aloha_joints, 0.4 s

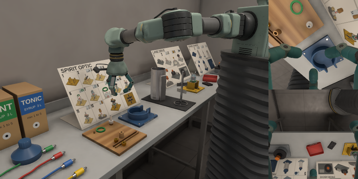R joints -19 128 21 111 -83 91 93, 393 -380 371, 0 0 -100, 0 100 0, 142, tips 0 -82 147, 71 41 147, -71 41 147. L joints 86 115 -98 90 -117 95 -29, 151 701 158, 0 -1 -100, 91 41 -1, 46, tips 0 31 132, 27 -15 133, -27 -15 132. Torso joints 479. Base. Camera -671 910 458, 90 -31 -32, -33 -94 -1
[1.506, 2.003, -1.706, 1.575, -2.033, 1.652, -0.510, 0.32, 0.000, 0.031, 0.132, 0.027, -0.015, 0.133, -0.027, -0.015, 0.132, -0.324, 2.238, 0.366, 1.932, -1.453, 1.588, 1.622, 1.00, 0.000, -0.082, 0.147, 0.071, 0.041, 0.147, -0.071, 0.041, 0.147, 0.479, 0.000, 0.000, 0.000]

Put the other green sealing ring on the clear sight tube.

[1.656, 1.898, -2.022, 1.084, -1.838, 1.463, -0.706, 0.32, 0.000, 0.031, 0.133, 0.027, -0.015, 0.132, -0.027, -0.014, 0.132, -0.322, 2.240, 0.368, 1.927, -1.452, 1.594, 1.617, 1.00, 0.000, -0.082, 0.147, 0.071, 0.041, 0.147, -0.071, 0.041, 0.147, 0.477, 0.000, 0.000, 0.000]
